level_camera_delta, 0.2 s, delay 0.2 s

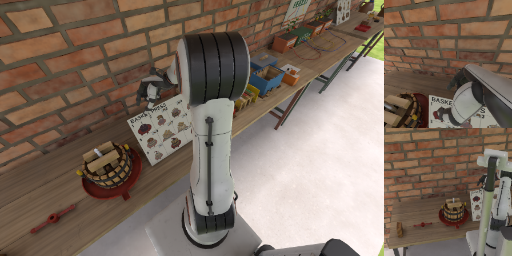R -241 545 578, -45 80 -40, -59 7 81, 38, tips 21 25 177, 21 108 178, 9 62 106, -14 57 94, -30 55 85. Base. Camera 862, 0 77 63, 100 0 0

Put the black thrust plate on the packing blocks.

R499524596495508471502t500499500i500501500m500499499r500500500l500500500 B500500500
